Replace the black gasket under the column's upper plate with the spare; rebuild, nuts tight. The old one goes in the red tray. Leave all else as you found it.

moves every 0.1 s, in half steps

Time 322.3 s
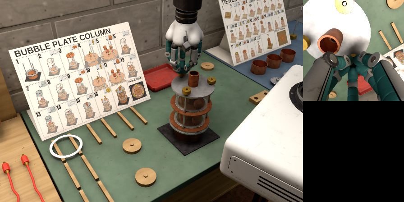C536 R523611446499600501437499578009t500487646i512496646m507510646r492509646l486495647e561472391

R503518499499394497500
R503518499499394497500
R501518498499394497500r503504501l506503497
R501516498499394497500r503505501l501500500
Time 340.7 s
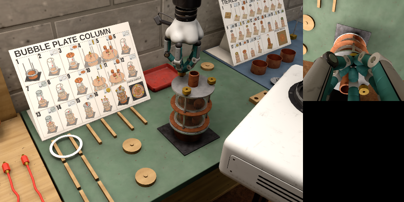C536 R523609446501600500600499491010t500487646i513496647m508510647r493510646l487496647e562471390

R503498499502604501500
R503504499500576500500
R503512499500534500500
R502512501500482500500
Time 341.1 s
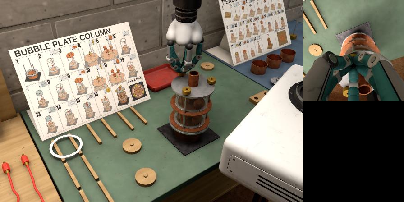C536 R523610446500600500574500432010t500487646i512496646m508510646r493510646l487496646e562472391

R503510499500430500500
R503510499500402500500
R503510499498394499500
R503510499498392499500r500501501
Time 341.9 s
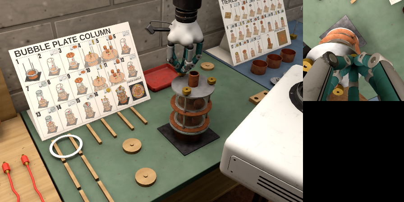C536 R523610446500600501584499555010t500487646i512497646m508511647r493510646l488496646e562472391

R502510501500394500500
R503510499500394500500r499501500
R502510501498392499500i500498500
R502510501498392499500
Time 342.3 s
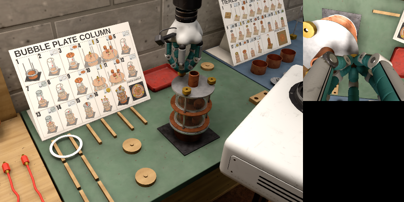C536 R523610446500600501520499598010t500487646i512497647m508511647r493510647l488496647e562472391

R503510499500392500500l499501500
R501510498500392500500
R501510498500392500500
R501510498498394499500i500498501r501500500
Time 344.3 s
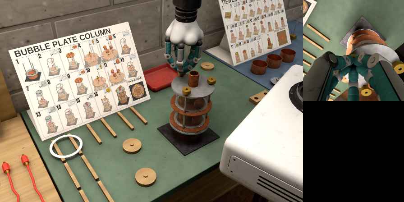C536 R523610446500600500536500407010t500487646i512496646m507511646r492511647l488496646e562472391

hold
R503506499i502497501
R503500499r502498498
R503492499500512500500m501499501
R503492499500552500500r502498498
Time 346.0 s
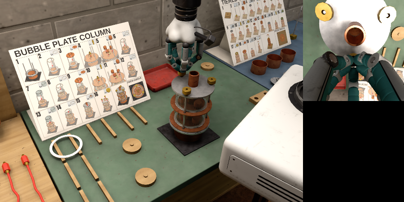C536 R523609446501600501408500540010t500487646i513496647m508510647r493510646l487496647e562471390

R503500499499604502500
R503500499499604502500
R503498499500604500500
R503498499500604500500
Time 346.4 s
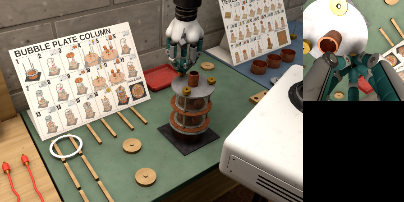C536 R523609446500600500463500593010t500487646i513496647m508510647r493510646l487496647e562471390

R502498501500604500500
R502500501500604500500
R503500499502604501500
R503498499502606501500
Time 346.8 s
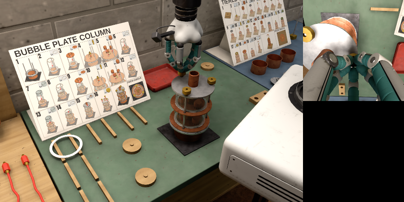C536 R523609446500600500540500592010t500487646i513496647m508510647r493510646l487496647e562471390

R503498499500606500500
R503498499500604500500
R503498499500604500500
R501498498502604501500
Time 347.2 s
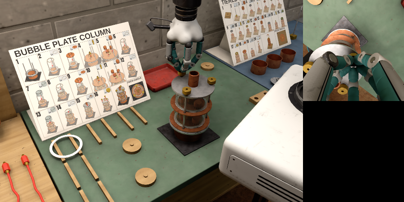C536 R523609446500600500590500544010t500487646i513496647m508510647r493510646l487496647e562471390

R503500499502604501500
R503498499500604500500
R503498499500606500500
R503500499500602500500
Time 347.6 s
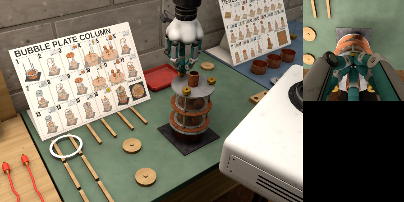C536 R523609446500600500591500458010t500487646i513496647m508510647r493510646l487496647e562471390

R503506499500568500500
R503514499
R501512498502470501500
R501510498500422500500
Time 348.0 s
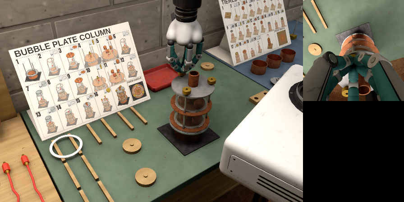C536 R523610447500600501580500440010t500487646i512497647m507511647r492510646l488496646e562472391

R501510498498398499500i500499500
R501510498498392499500
R504510497500392500500
R504510497500392500500m501499500
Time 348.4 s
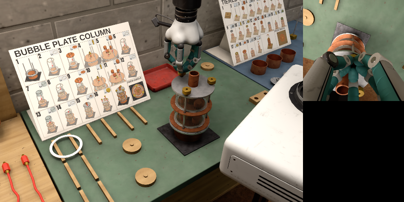C536 R523610447500600501599500512010t500487646i512497646m507511646r492510646l488496646e562472390

R503510499498390499500
R503510499498390499500
R503510499498392499500
R503510499498392499500i500498500
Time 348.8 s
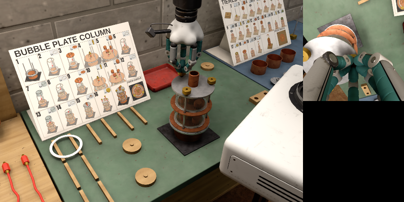C536 R523610446500600501567499574010t500487646i512496646m507510646r492510646l488496646e562472390

R504510497498392499500
R504510497498392499500m502500501l500501501
R503510499498392499500i499499501
R503510499500392500500
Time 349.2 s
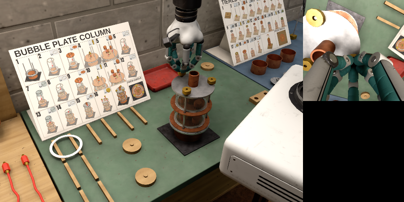C536 R523610447500600500484500599010t500487646i513496646m507510646r492510646l488495646e562472391

R503510499500392500500
R504510497498392499500
R503510499498392499500
R503510499500392500500i499498500
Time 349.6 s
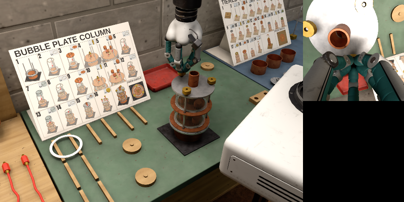C536 R523610446500600500418500558010t500487646i512496647m507510647r492510646l488496647e562472391

R503510499500392500500
R503510499501392498500l499502500
R503510499501392498500
R503510499500392500500
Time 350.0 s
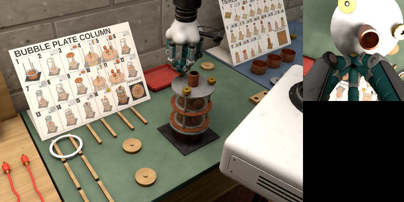C536 R523610446500600501402500482010t500487646i512496647m507510647r492510646l488496647e562472390

R503510499498392499500
R503510499498394499500
R503510499500426500500
hold
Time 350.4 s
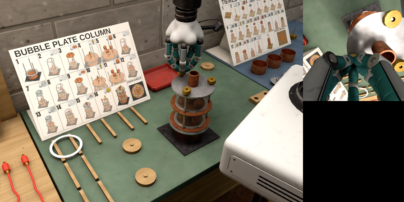C536 R523610446500600500436500423010t500487646i512496647m507510647r492510646l488496646e562472391

R503510499500492500500
hold
Ri500498500
R503508499t500498501i501497501m503501501r499501501l498502501
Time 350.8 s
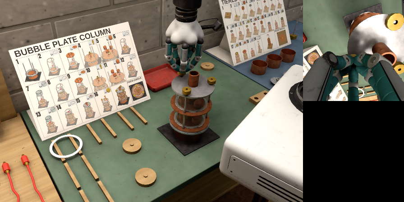C536 R523610446500600500438500421010t500487646i512496646m507510647r492510646l488496646e562472391

R503502499t500495500i505496500m506505500r497504500l494500500
R503494499t500492500i510495500m508509500r495507500l489499500
R503492499t500490500i515494500m509512500r494509500l484497500
Ri509498500m504507500l491496500
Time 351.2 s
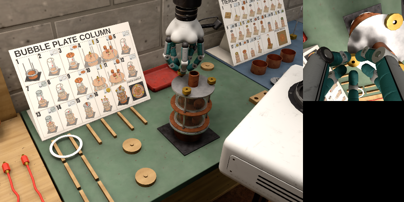C536 R523609446500600500439500421029t500478646i522491646m515519646r487517646l477495646e562471390

Ri504500500m501503500l496497500
Ri500502500l501498500
Rr499501500
hold
R503502499
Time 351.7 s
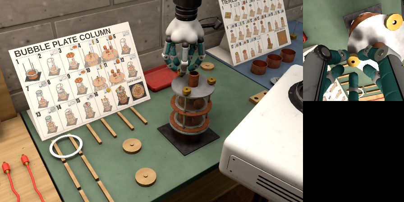C536 R523609446500600500439500421034t500475647i524492646m515520646r485520646l476492646e562471390

R503506499
R503510499
R500512500
R500512500
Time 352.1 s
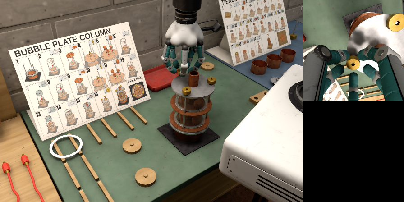C536 R522612446500600500439500421034t500475647i524492646m515520646r485520646l476492646e561472391

R503512499
R503508499
R503504499
hold
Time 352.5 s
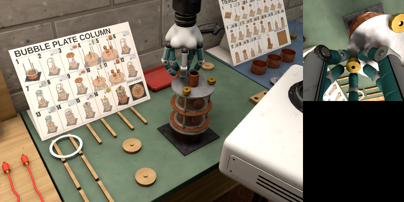C536 R523613446500600500439500421034t500475647i524492646m515520646r485520646l476492646e560473393

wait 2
Rt500503500i498501500m499499500r501498500l502501500
Rt500505500i496501500m497497500r503496500l504501500
Rt500505500
Rt500505500i496501500m497497500r503496500l504501500
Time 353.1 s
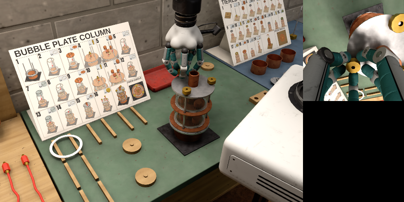C536 R523613446500600500439500421026t500480647i521493646m513518646r488517646l479493646e560473393

Rt500505500i496501500m497496500r503496500l504502500
Rt500501500i496501500r503496500l504502500
Ri496502500m497496500r500500499l504502500
Rt500504498i498501499m499498499r502497498l502501499
Rt500508497i493502496m496494496r505493496l507502496
Rt500509496i491503495m495493495r506491495l509503495
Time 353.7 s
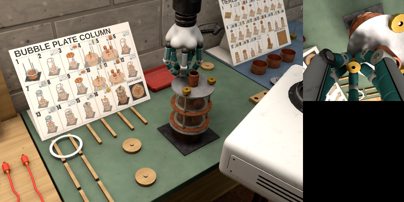C536 R523613446500600500439500421022t500481647i518494647m511516647r489516647l482494647e560473392

hold
hold
R503490499
R503478499
R502454496500504500500
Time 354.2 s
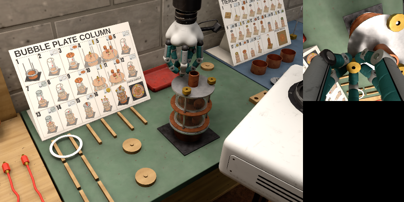C536 R523610446500600500438500421021t500482647i517494646m511515646r489515647l482494646e561472391

R497436492500512500500
R479438475500540500500
R460454456500566500500
R448492444500578500500
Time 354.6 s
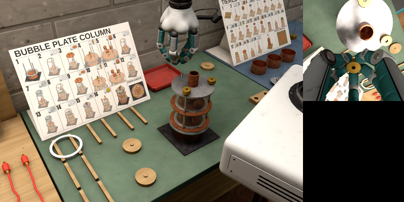C536 R518599441500600501419501442021t500482647i517494646m511515646r489515647l482494646e565468382

R446530440500580500500
R446552440500580500500
R445558442499580502500
R446558440499582502500
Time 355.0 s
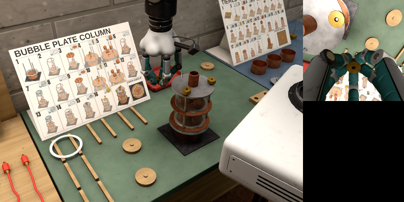C536 R504610426501600501400501506021t500482647i517494646m511515646r489515647l482494646e557471383

R447558438499582502500
R447558438501582503500
R446558440501582503500
R446560443499582502500
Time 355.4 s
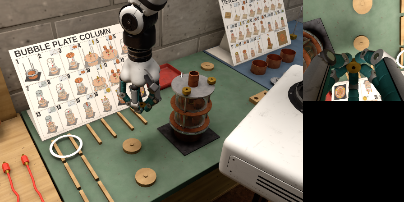C536 R491624413501600501422500563021t500482647i517494646m511515646r489515647l482494646e544476384

R448564444499582502500
R453570448501584503500
R461582457501584503500
R474592468499578502500
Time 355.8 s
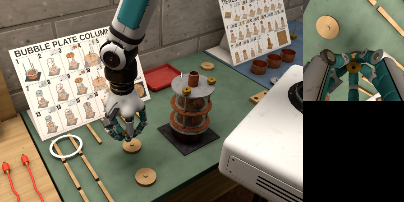C536 R482638403501600501467500594021t500482647i517494646m511515646r489515647l482494646e528487384

R485598481498562504500
R493592492500540504500
R499576497501518503500
R503556499
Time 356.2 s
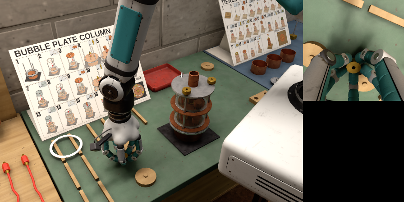C536 R479658400501600500499500600021t500482647i517494646m511515646r489515647l482494646e515501387

R504536502
R504518502
R502506501
hold
hold
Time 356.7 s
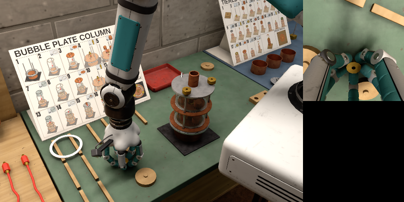C536 R479663400500600500499500600021t500483647i517494646m511515646r489515647l482494646e512505388

Rt500504498i495502497m497495497r503495497l505502497
R502498501t500501500i499500500m500499500r500499500l501500500
Rt500499500i501500500m500501500r500501500l499500500
Rm500501500
Rt500499500i501500500m501501500r500501500l499500500
Rt500499500i501500500r499501500
Rt500496500i504499500m503503500r497503500l496499500
R503494499t500494500i505498500m503503500r497504500l495498500
R503480499t500496500i504499500r498502500
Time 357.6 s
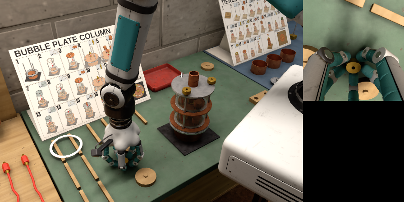C536 R479663400500600500498500600028t500479647i520493647m513518647r487518647l479493647e513505388

R504458500t500498499m501501500l499499500
R504430502
R502406501
R503392499
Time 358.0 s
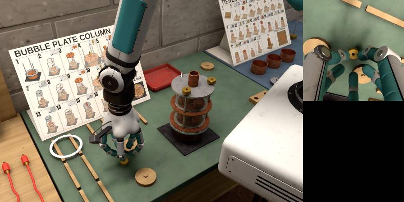C536 R479649400500600501498499600033t500476646i523493647m514520647r486520647l477492647e520494385

R504390500500506500500
R512392506498528499500
R525396513498552499500
R545406526500574500500
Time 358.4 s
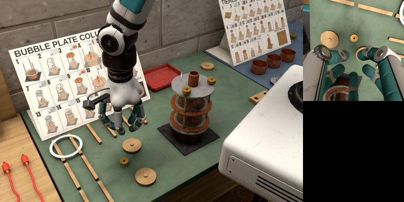C536 R482625402499600500519500598033t500475646i523493647m514520647r486520647l477492647e537479380

R566422534501588498500
R582442543499594497500
R589458549498594499500
R593466551500594500500
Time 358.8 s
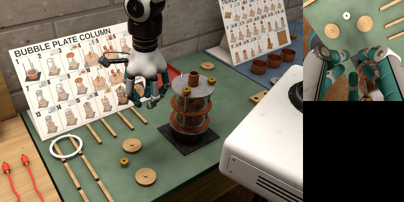C536 R496613409500600500571500570033t500475646i523493647m514520647r486520647l477492647e554470378

R595468552501592498500
R595468552501592498500
R595468552501594498500
R597468553501594498500
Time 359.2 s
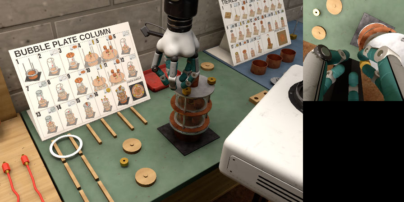C536 R516606420499600500600501507033t500475646i523493647m514520647r486520647l477492647e568466375

R597468553501592498500
R593468551501590498500
R586472547501586498500
R566488537501564498500
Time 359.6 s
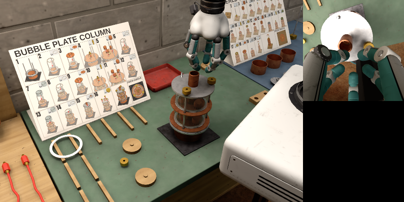C536 R536599431499600500581501441033t500475646i523493647m514520647r486520647l477492647e577465370

R543502525501538498500
R520506513501516498500
R506502505501504498500
hold
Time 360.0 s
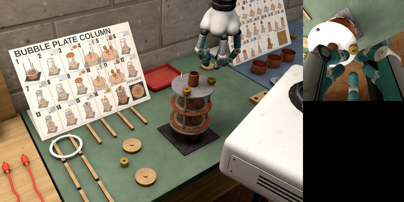C536 R544599436499600500563501422033t500475646i523493647m514520647r486520647l477492647e577465371

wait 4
R500500500
hold
R502500501
hold
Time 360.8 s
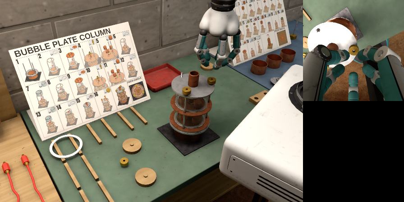C536 R544599436500600500563500423033t500475646i523493647m514520647r486520647l477492647e577465371

hold
R500504500t500501500i498500500m499499500r502498500l502501500
R500510500t500505500i495501500m497496500r504495500l505502500
R503518499t500508500i492503500m495493500r506493499l508503500
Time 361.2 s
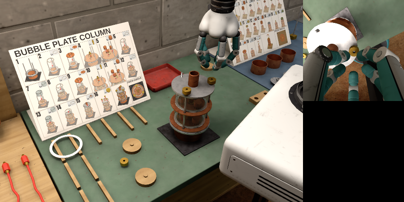C536 R544600436500600500563500423030t500477646i522493647m514519647r487518647l479493647e577465372

R503522499t500510500i490503500r504495499l505502500
R502526501t500505501i495502500r503495500l505502500
R502528501t500504500i495502500m497496500r502496500l505502500
R502524501t500503498i495502497m496495497r503495497l506502497
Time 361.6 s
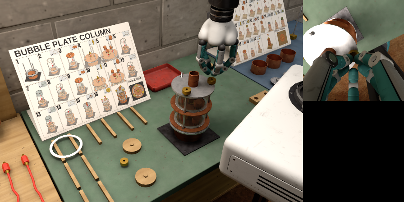C536 R544606436500600500563500423014t500485647i514495647m509513647r491512647l485495647e574466377

R501516498t500502500i498501500m499499500r501499500l502501500
R501510498m499499500l501500500
R503508499t500500501m500500501r500501501
R502508501
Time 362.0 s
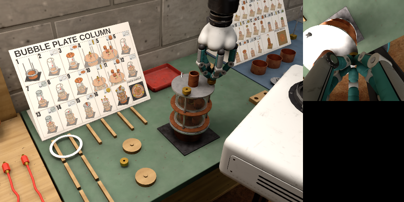C536 R544609436500600500563500423011t500487647i513496647m508511647r492511647l487496647e573467380

R502508501
hold
hold
hold
hold
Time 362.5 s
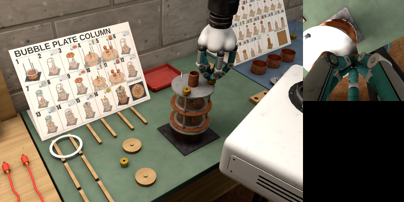C536 R544610436500600500563501423010t500487647i512496647m508511647r492511647l488496647e572467381

R501514498
R500528500500492500500
R503524499498456499500
R502524501498416499500
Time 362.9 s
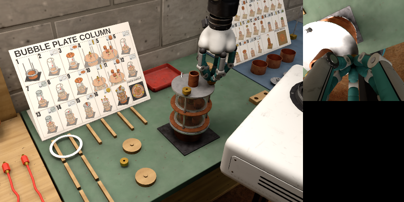C536 R544611436500600500579500439010t500487647i512497646m507511646r492511646l487496646e571467382

R502524501498398499500i501499500
R503524499500394500500r501500501
R503524499500394500500i501498501m502499501r501500501
R502522501500394500500l499503501
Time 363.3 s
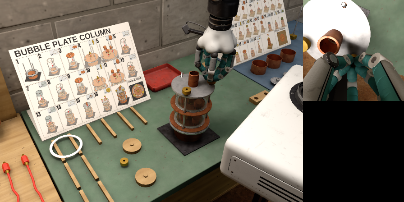C536 R544611436500600501600500503009t500486647i512498646m505511646r491508646l489493646e572467382

R501522503498394499500m504499501r502503501l498504501
R501522503498394499500i501497502m504499502r502503502l498504502
R500522500500394500500r502504502l498505502
R502522501500394500500m505500502r502504502
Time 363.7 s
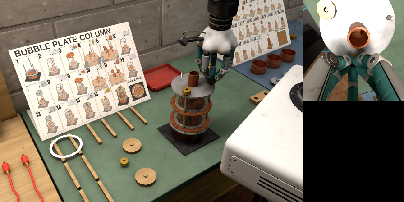C536 R544611436500600501561499579008t500486647i511497646m506510646r492508646l489494646e572467382

R502524501498392499500i502497502r502505502l497505502
R501524503498392499500m505500502
R499524502497394501500i503497502r501505502l496505502
R499522502497394501500m505501502r501506502
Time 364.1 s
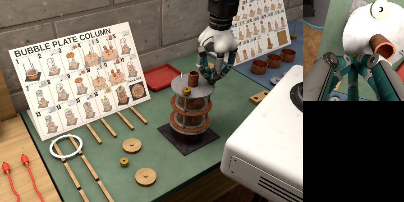C536 R544611436500600501496499600008t500486647i511496646m506510646r493508646l489495646e572467382

R499522502500394500500m506501502l495505502
R500520500500394500500l495506502
R500520500498394499500i504498502m506502502r500507502
R500518500498394499500l494506502
